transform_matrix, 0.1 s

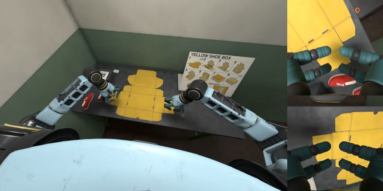R 373 -119 137, 0 25 -97, 0 97 25, 12, tips 19 -14 109, 19 14 108, -19 14 108, -19 -14 108. L 389 249 127, 1 -24 -97, -84 52 -13, 12, tips 19 14 109, 19 -14 108, -19 -14 108, -19 14 108. Base. Camera 119 11 687, 49 8 -87, 16 -99 0
right matrix: -1.000 0.002 -0.003 0.373 0.001 0.969 0.247 -0.119 0.004 0.247 -0.969 0.137; gripper: 0.012; thumb: 0.019 -0.014 0.109; index: 0.019 0.014 0.108; middle: -0.019 0.014 0.108; ring: -0.019 -0.014 0.108
left matrix: -0.539 -0.842 0.009 0.389 -0.820 0.522 -0.236 0.249 0.194 -0.134 -0.972 0.127; gripper: 0.012; thumb: 0.019 0.014 0.109; index: 0.019 -0.014 0.108; middle: -0.019 -0.014 0.108; ring: -0.019 0.014 0.108
base: 0.000 0.000 0.000

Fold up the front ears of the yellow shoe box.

right matrix: -1.000 0.000 0.001 0.364 0.001 0.957 0.291 -0.099 -0.001 0.291 -0.957 0.133; thumb: 0.019 -0.014 0.110; index: 0.019 0.014 0.109; middle: -0.019 0.014 0.109; ring: -0.019 -0.014 0.109
left matrix: -0.828 -0.561 0.005 0.375 -0.540 0.794 -0.280 0.250 0.153 -0.234 -0.960 0.127; gripper: 0.013; thumb: 0.019 0.014 0.110; index: 0.019 -0.015 0.109; middle: -0.019 -0.015 0.109; ring: -0.019 0.015 0.109
